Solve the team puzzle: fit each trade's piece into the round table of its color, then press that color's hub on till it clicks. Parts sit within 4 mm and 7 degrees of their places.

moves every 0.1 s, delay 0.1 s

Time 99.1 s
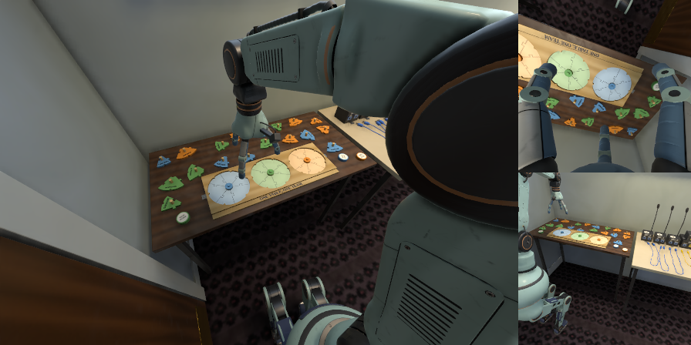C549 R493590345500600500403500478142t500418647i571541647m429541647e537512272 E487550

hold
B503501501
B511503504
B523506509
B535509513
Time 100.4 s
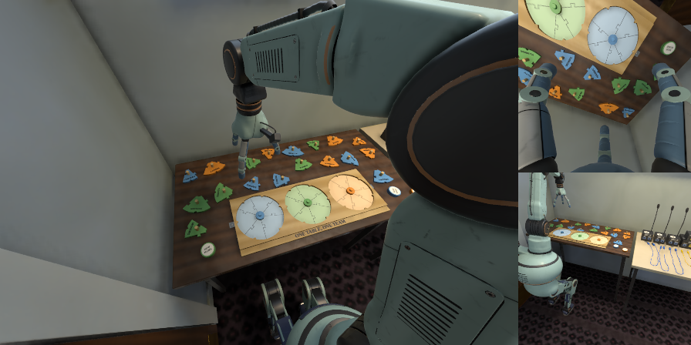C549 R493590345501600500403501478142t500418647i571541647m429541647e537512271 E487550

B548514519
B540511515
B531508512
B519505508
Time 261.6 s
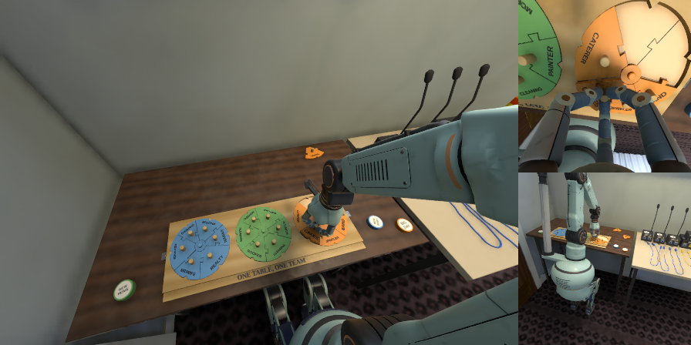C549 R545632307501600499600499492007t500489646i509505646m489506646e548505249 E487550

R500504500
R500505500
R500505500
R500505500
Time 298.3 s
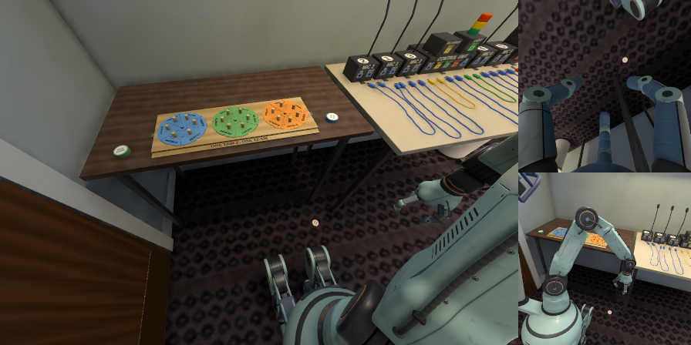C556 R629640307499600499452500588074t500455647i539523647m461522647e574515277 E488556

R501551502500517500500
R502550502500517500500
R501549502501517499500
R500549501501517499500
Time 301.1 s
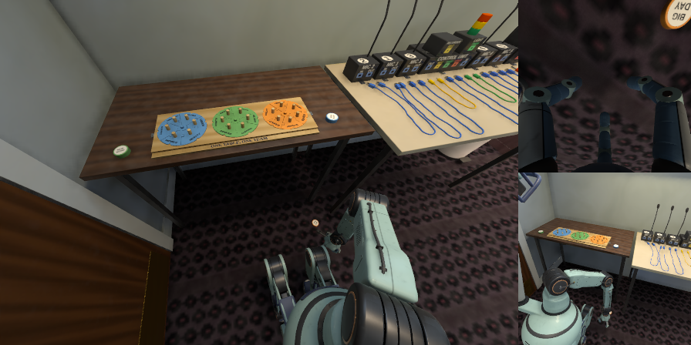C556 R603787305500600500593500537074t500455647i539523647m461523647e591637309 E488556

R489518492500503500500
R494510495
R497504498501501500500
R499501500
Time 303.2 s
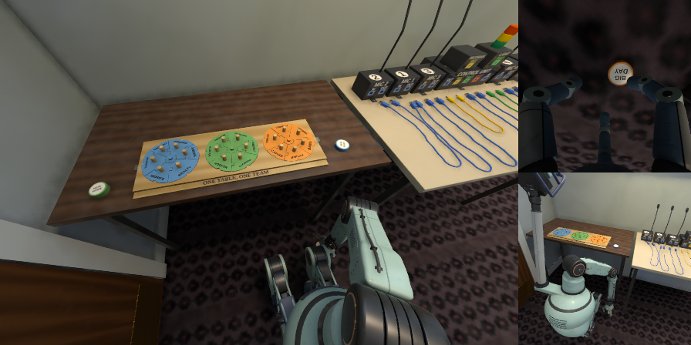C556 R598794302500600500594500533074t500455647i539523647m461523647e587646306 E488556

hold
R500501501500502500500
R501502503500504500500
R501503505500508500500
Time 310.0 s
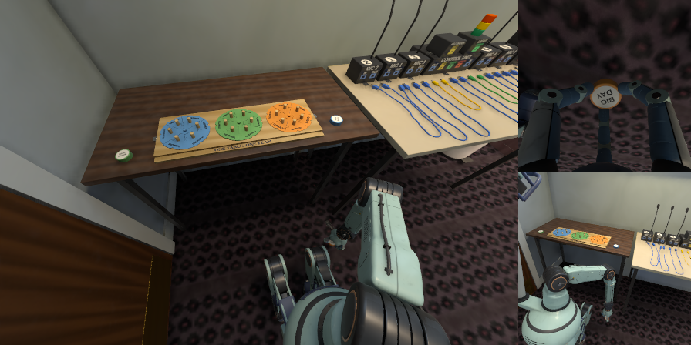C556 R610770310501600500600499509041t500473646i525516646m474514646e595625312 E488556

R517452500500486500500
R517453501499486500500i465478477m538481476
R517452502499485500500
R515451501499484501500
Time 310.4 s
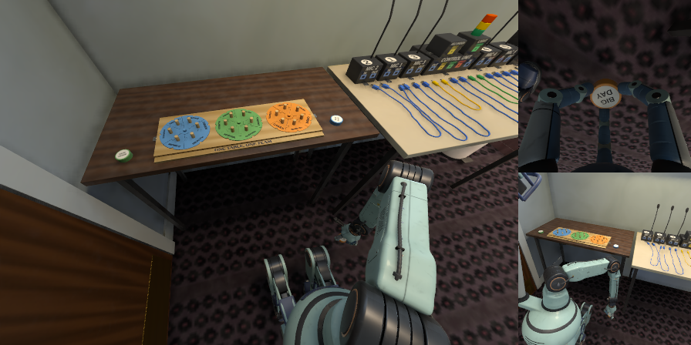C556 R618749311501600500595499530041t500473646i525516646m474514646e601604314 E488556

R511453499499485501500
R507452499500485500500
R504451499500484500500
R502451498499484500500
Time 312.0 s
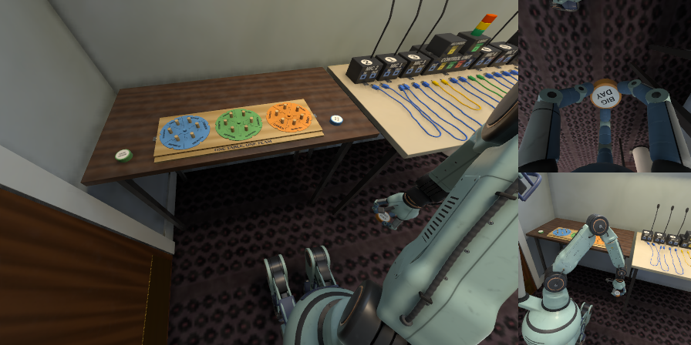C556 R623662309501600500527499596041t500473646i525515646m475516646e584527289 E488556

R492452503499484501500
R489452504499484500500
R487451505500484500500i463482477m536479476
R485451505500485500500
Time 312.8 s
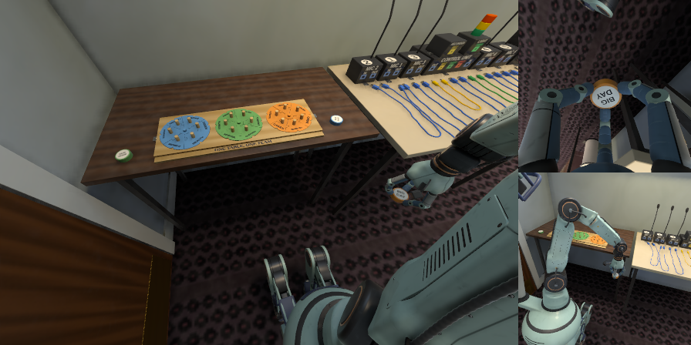C556 R612620313500600501480499598041t500474646i525515646m475515646e559508268 E488556

R488470503500490500500
R491479502500493501500
R495488501500496501500
R498495501
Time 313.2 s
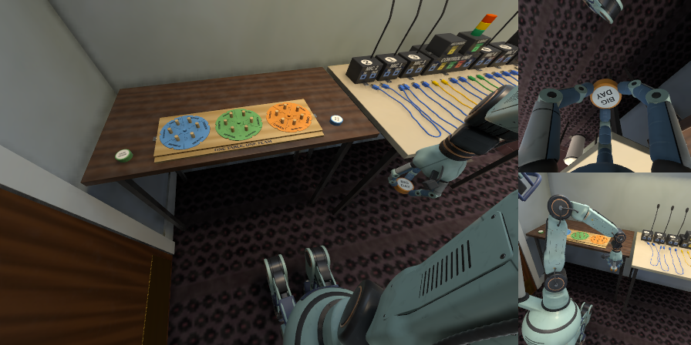C556 R607608314500600500467500595041t500474646i525515646m475515646e551506261 E488556

R500499500
hold
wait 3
R500498500
R500493500e501494499
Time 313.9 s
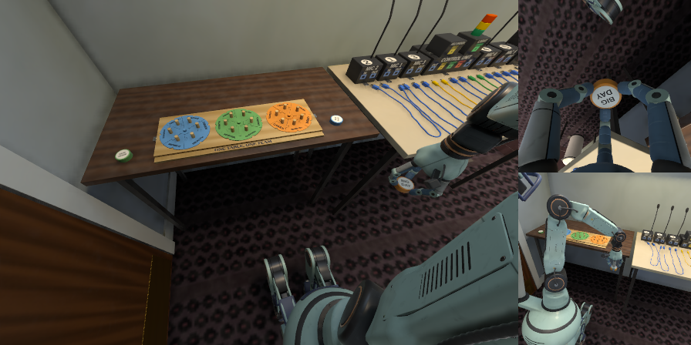C556 R607608314500600500467500594041t500474646i525515646m475515646e551506260 E488556

R500485499e502486497
R500477499e502480495
R500472499e502478494
R500473500e503477494
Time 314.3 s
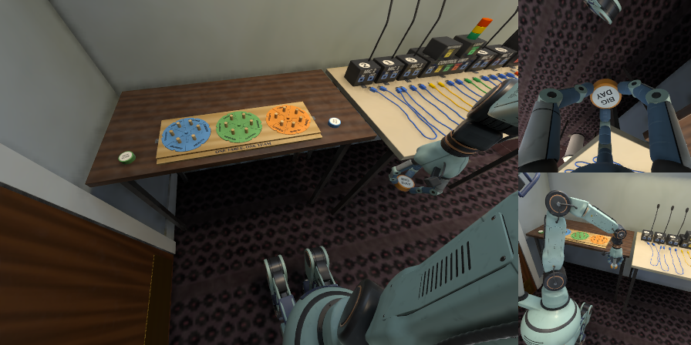C556 R607606315500600501467500594041t500474646i525515646m475515646e551506260 E488556

R500479500e505478496
R500481501e505478497
R500480501e505477497
R500480501e505477497
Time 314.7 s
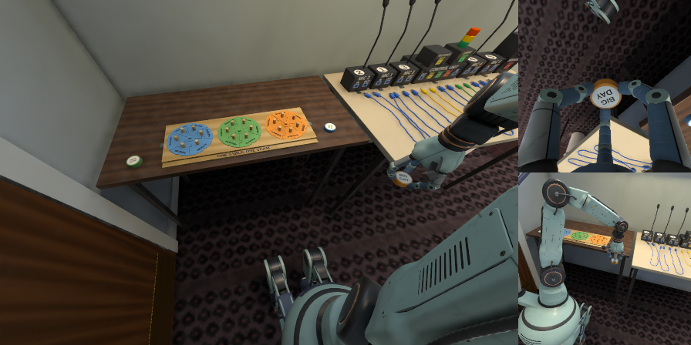C556 R606606318500600500467500594041t500474646i525515646m475515646e552504261 E488556

R500481500e505477498
R500486500e506478500
R500494501e505487501
R500499501
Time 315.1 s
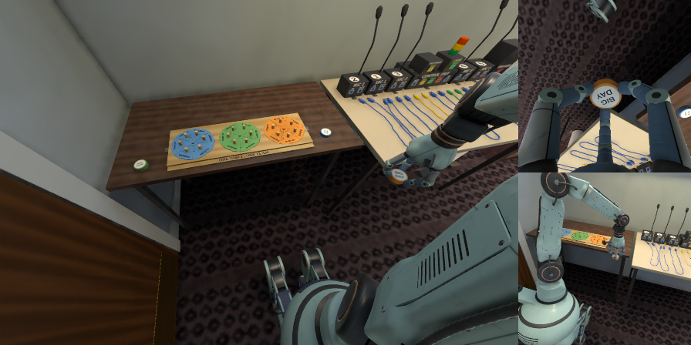C556 R605608321500600500467500594041t500474646i525515646m475515646e554506264 E488556

hold
hold
hold
B501500500
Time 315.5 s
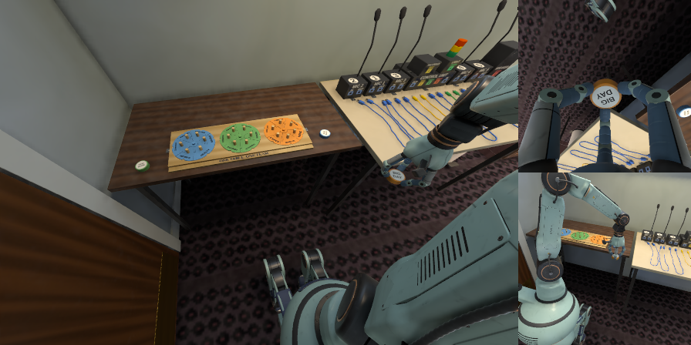C556 R605609322500600500467500594041t500474646i525515646m475515646e554506264 E488556

B505500500
B513501500
B523502500
B533503499
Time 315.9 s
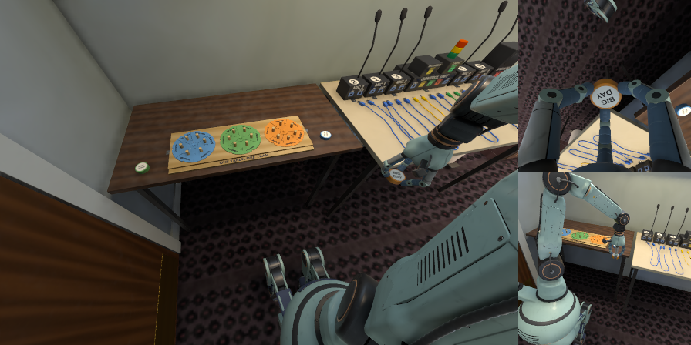C555 R605609322500600501467499594041t500474646i525515646m475515646e554506264 E488556

B543504499
B551505499
B557505500
B562505499
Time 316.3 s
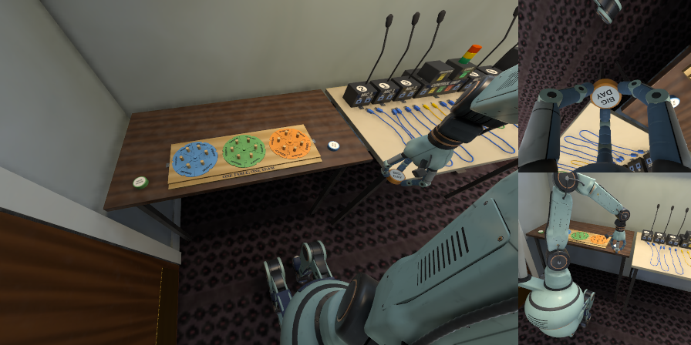C556 R605609322500600501467499594041t500474646i525515646m475515646e555506261 E488556

B565505499
B566506499
B567506499
Rt500526487i463482477m536478475 B563506499
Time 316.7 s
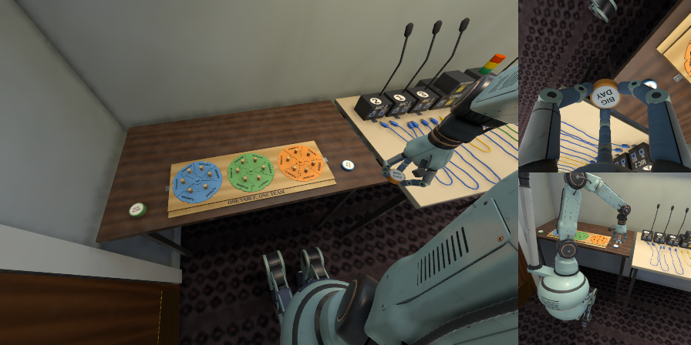C556 R605609322500600501467500594041t500474646i525515646m475515646e555506260 E488556

B559505499
B555505499
B548504500
Ri465479477m538481475 B540504500
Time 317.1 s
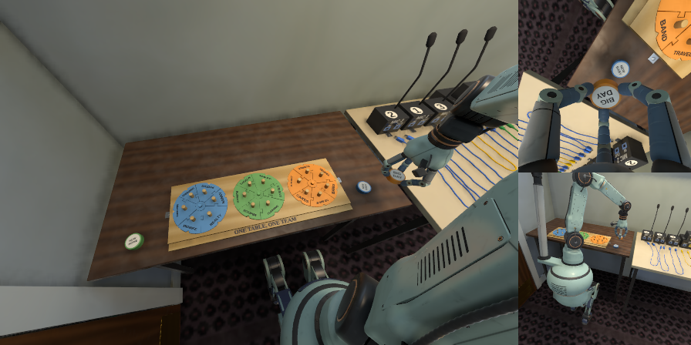C556 R605609321500600500467500594041t500473646i524517646m474513646e555506261 E488556

B530503500
B520502499
B509501500
hold
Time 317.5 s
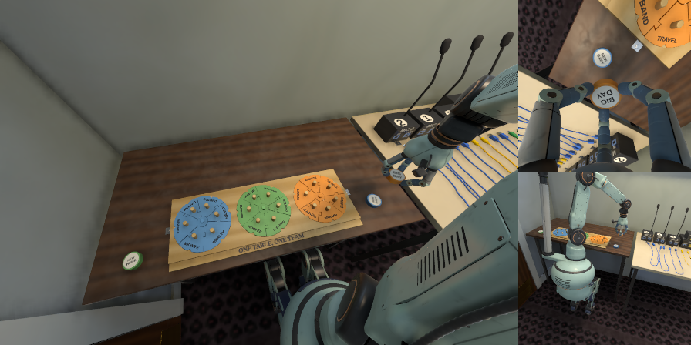C556 R605609321500600500467500594041t500473646i524516646m474514646e554506263 E488556

hold
Ri465479477m538482475
hold
hold
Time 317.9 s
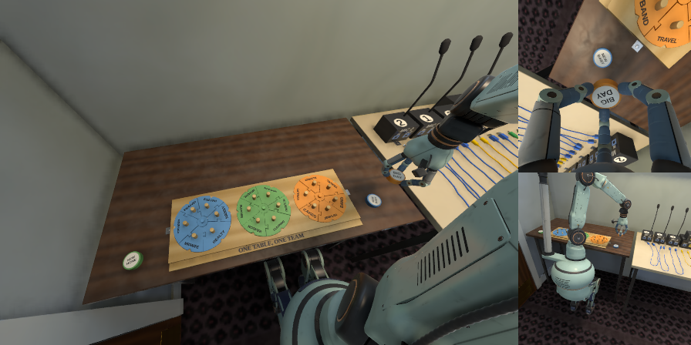C556 R605609322500600500467500594041t500473646i525516646m474515646e554506264 E488556

hold
R500498500
R500495500
R500491500
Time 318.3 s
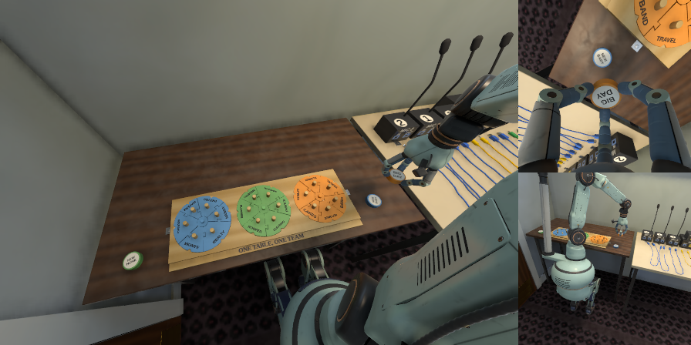C556 R605608322500600500467500594041t500473646i525516646m475515646e554506264 E488556

R499489500
R494493499500498500500
R487499499500496500500
R475507499500493500500
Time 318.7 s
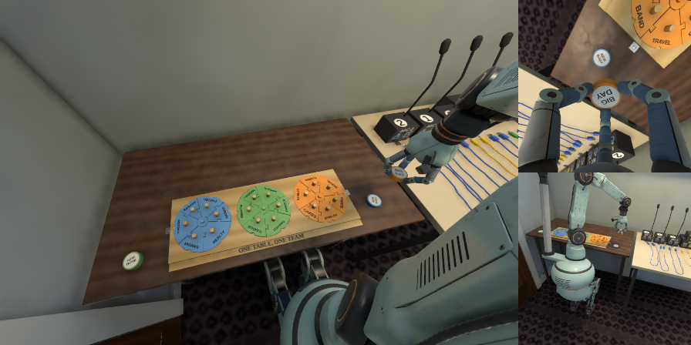C556 R603605321500600500465500594041t500473646i526515646m475516646e552506262 E488556

R463513498500490500500
R456516496500488500500
R454517496500488501500
R453519496500487501500
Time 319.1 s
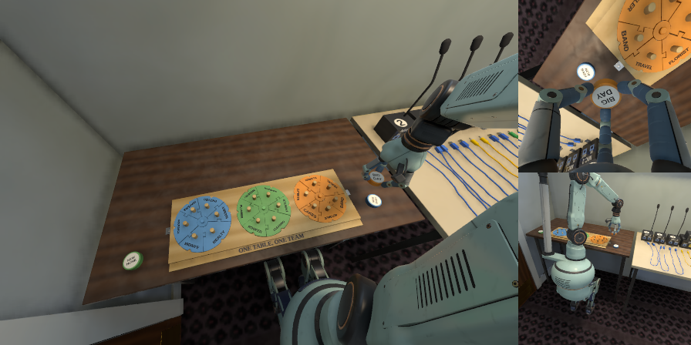C556 R587611320501600500451500587041t500473646i526515646m475516646e548504257 E488556

R453519496500487501500
R454518496500488501500
R455517496500488501500
R460516497500489501500i463482477m537479475
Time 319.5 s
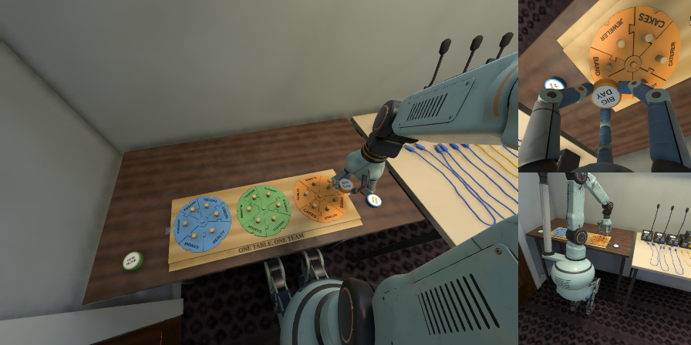C556 R567619318500600500435500576041t500473646i526515646m475516646e546504253 E488556

R465514497500490501500
R476512498500493501500
R486511499500496501500
R494511500
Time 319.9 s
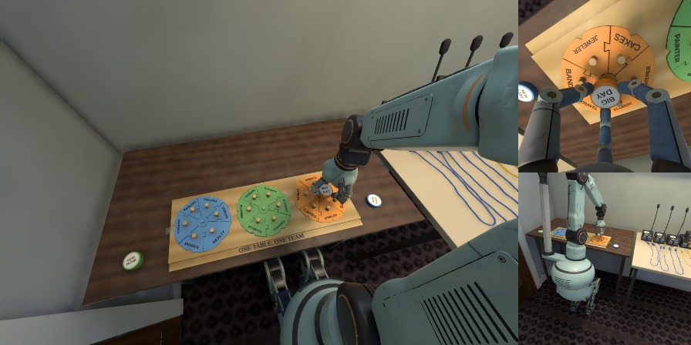C556 R554625317500600500426500567041t500473646i525515646m475516646e547504253 E488556

R498512500
R500510500
R500507500
R500503500
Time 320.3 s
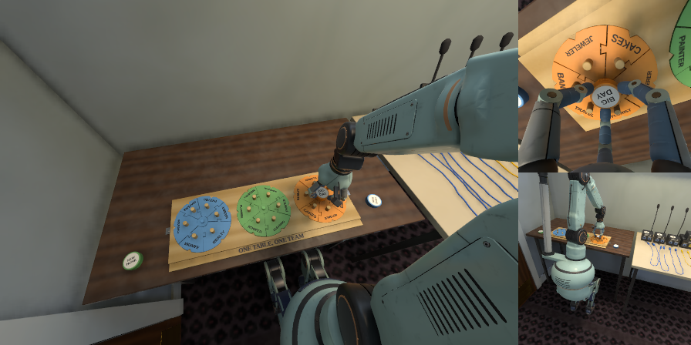C556 R553630317500600500426500567041t500473646i525515646m475516646e547504257 E488556

R500501500
Ri463482477m536478475
hold
hold
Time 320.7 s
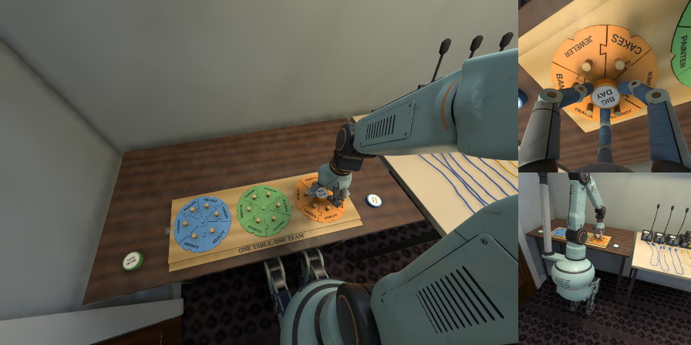C556 R553630317499600500426499567041t500473646i525515646m475515646e547505258 E488556

R501501500
R501502499
R500504499t499526488i464480477m538481475
R500505500
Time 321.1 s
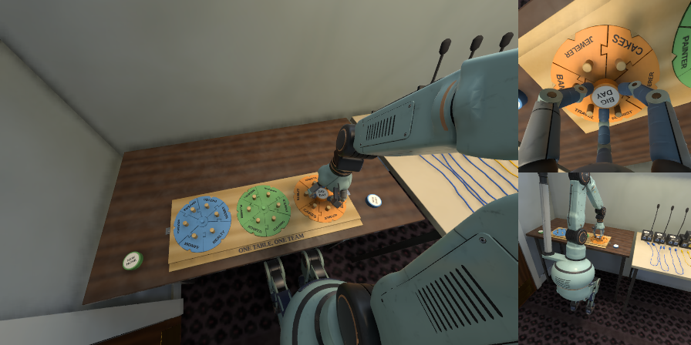C556 R553631317499600500426499567041t500473646i524517646m474514646e548505258 E488556

R500505501
R500505500
R500505500t499526487i465479477m538482475
R500505500
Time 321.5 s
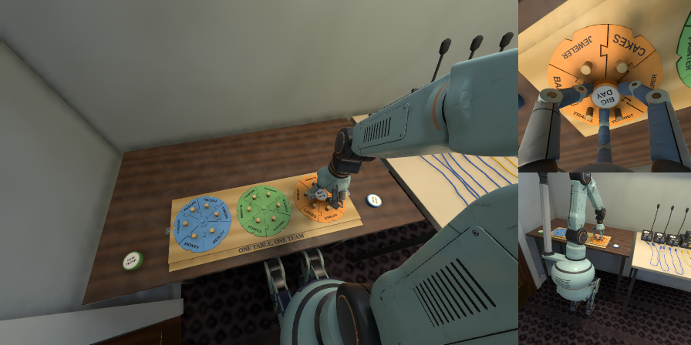C556 R553633317499600500426499567041t500473646i524517646m474514646e548505260 E488556

R500507500
R500508500
R500508500t500528486i465478478m535480478
hold
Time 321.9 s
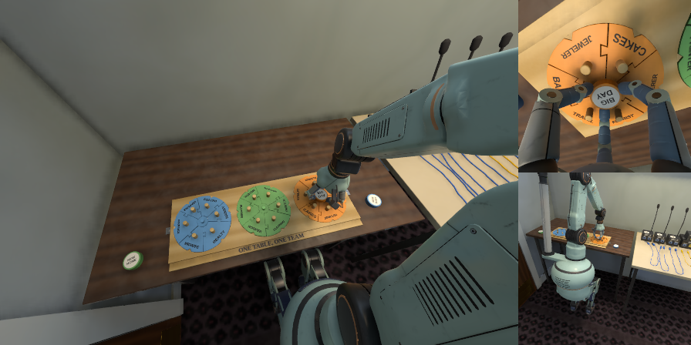C556 R553633318499600501426499567041t500473645i525516646m475514645e548505261 E488556

R500508499
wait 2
R500510499
R500511499
R500512499
R500513500
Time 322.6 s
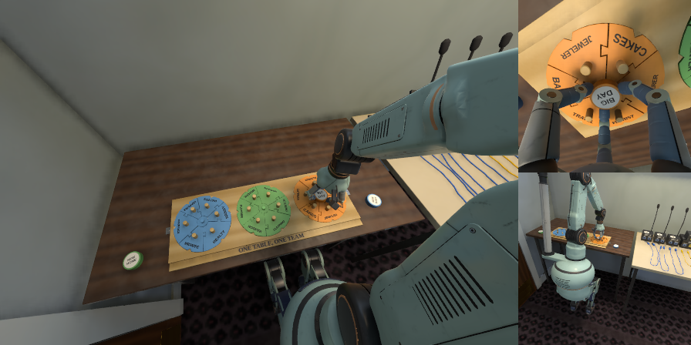C556 R553634318499600501426499567041t500473645i525516646m475514645e548505261 E488556

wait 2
R500507499
R500502499
R500500500
R500498500
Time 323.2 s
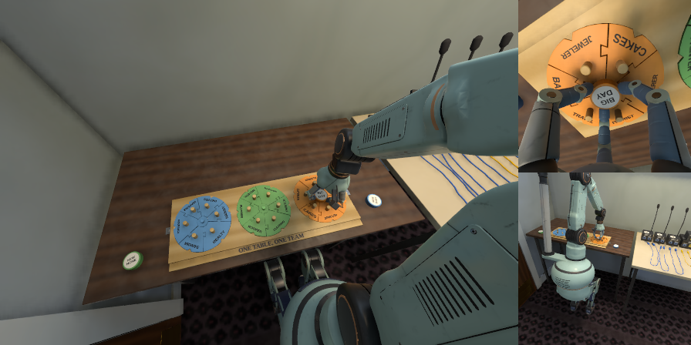C556 R553633317499600501426499567041t500473645i525516646m474514646e548505260 E488556

R500498500
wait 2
Rt500515494i480488491m520489491
Rt500499500i499500500m501500500
Rt500498500i502501500m498501500
Rt500497500i503502500m497502500
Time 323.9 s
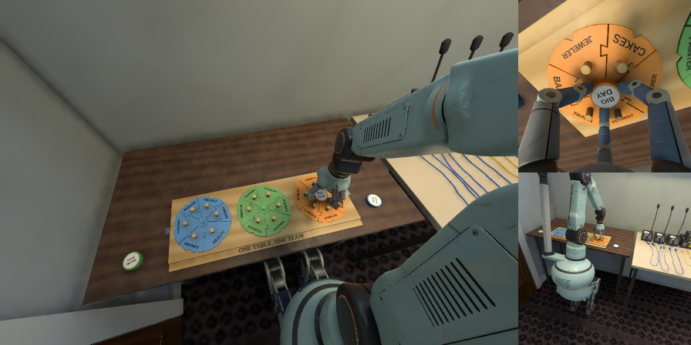C556 R553633317499600500426499567044t500471646i526516647m473515647e548505260 E488556

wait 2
Rt500498500i501500500
Rt500497500
hold
Rt500498501
hold
Rm500501500
hold
R500498500t500490500i509504500m491506500
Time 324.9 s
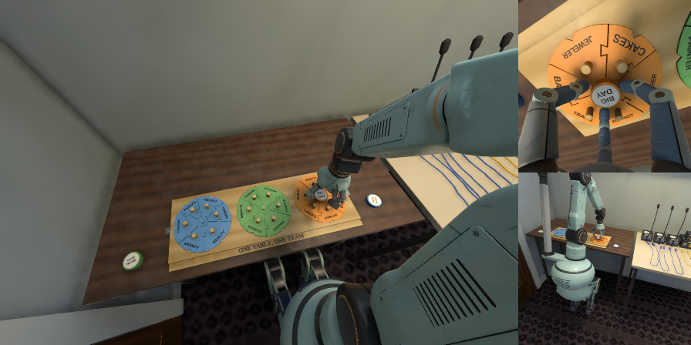C556 R553633317499600500426499567052t500466647i529518647m471517646e548505260 E488556

R500494500m491505500
R500489500i508504500
R500485500
R504485500500501499500
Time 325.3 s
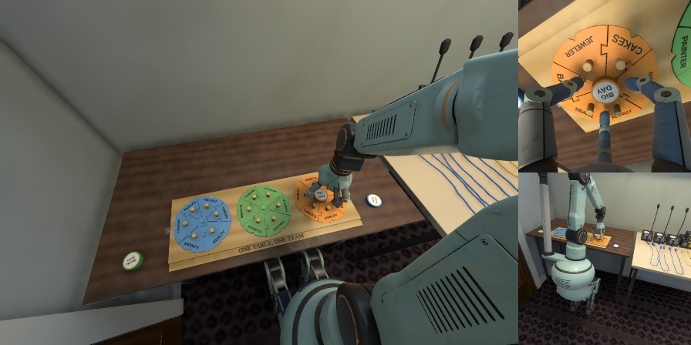C556 R553629317499600500426499567070t500456647i537522647m463522646e547505258 E488556

R510488499500503500500
R521495498500506500500
R535500498500509500500
R547502498500512500500
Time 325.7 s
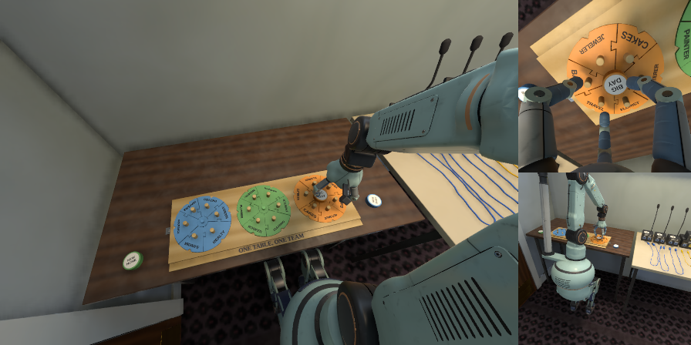C556 R560625317500600501430499571072t500456647i538522647m462522646e547504254 E488556

R553503498500514500500
R554504497499515499500
R553504497499515499500
R549503497500514499500
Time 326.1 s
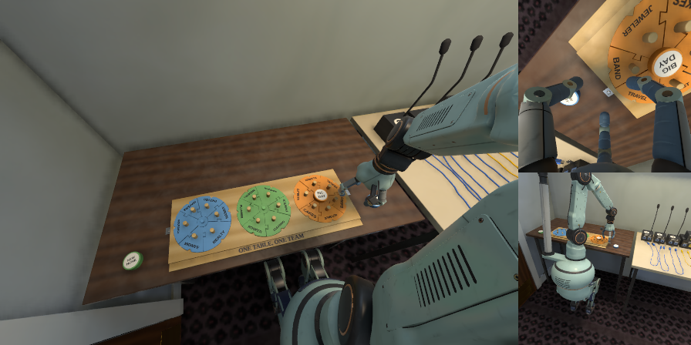C556 R582627316499600500446499584072t500456647i538522647m462522646e549505260 E488556

R545503497500512499500
R535503498500509499500
R522502499499506499500
R511501499
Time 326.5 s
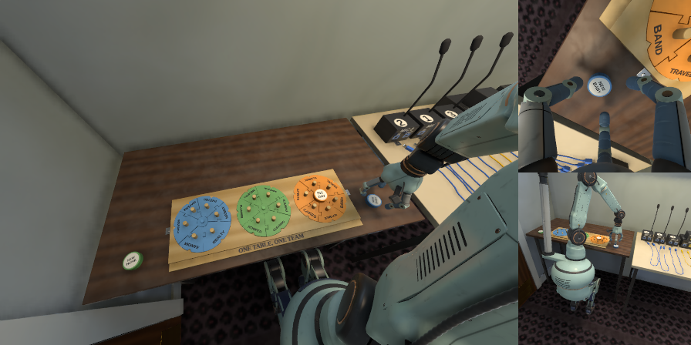C556 R599628315499600500461499592072t500456647i538522647m462522646e555507267 E488556

R504500500500501499500
hold
hold
R500504500t500505500i496497500m504498500
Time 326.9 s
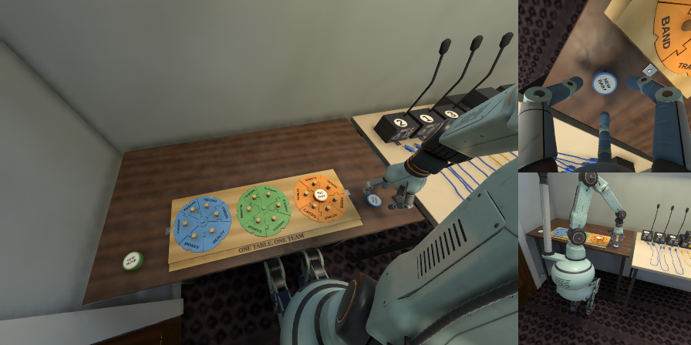C556 R601628315500600500462500593072t500456647i538522647m462522646e556508268 E488556

R500507500
R500512500t500505500i496497500m504498500
R500515500t500505500i495498500m504498500
R500516500t500506500i495498500m504497500
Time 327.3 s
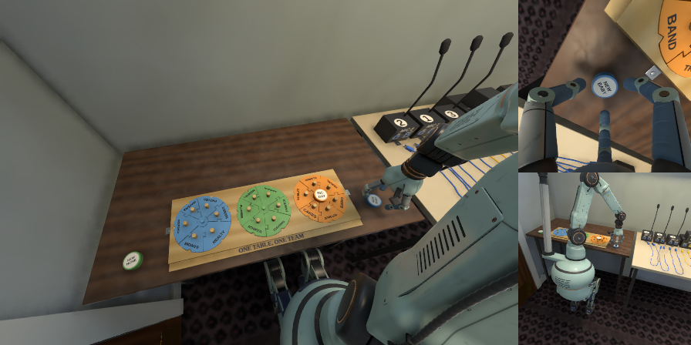C556 R601632315500600500462500593063t500461647i534519647m466520646e558508270 E488556

R500515500t500506500i495498500m504497500
R500511500t500506500i496497500m504498500
R500506500t500506500i496497500m504498500
R499503500t500506500i496497500m504498500
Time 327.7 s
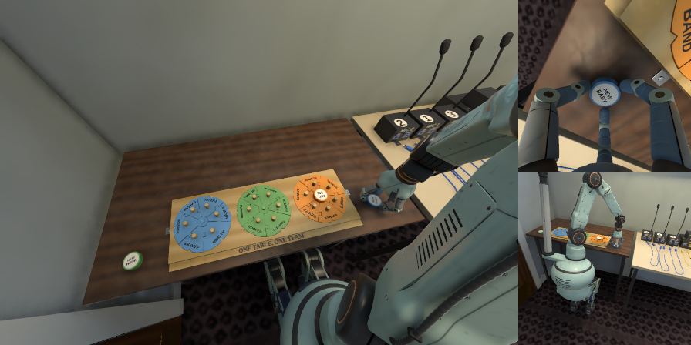C556 R601637315500600500462500593048t500470647i528516647m471517646e561510274 E488556

Rt500506500i495498500m504498500
R500501500t500501500i499500500m500499500
Rt500511495i485491494m514492494
Rt500522490i472483485m528484486
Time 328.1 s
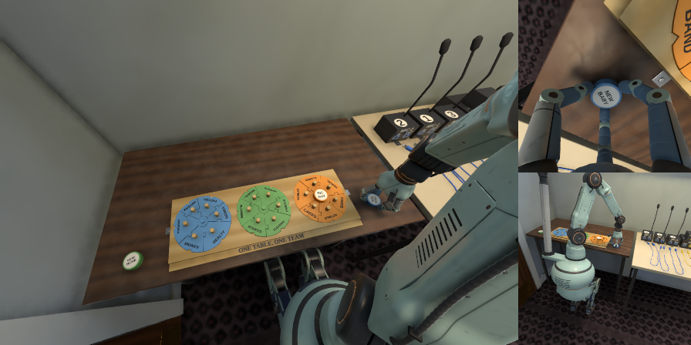C556 R601638315500600500462500593044t500473647i526516647m473516646e561510274 E488556

Rt500530484i464478476m536479477
R500499500i465479477
R500494500t500528485m535480478
R500487500
